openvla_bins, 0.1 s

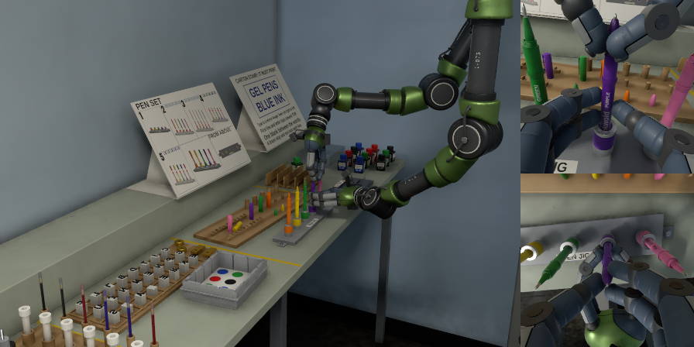R 166 7 1824, 3 95 30, 45 -28 85, 0, tips 0 -10 146, 12 9 147, -12 4 145. L 168 70 1845, -88 3 48, 45 -27 85, 7, tips 0 12 146, 12 -12 146, -12 -12 147. Base. Camera 1545, 0 -95 -30

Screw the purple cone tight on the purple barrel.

127 128 128 128 162 139 0 128 128 128 128 128 128 128 128 128 128 128 128 128 128 128 0 128 128 128 128 128 128 128 128 128 128 128 128
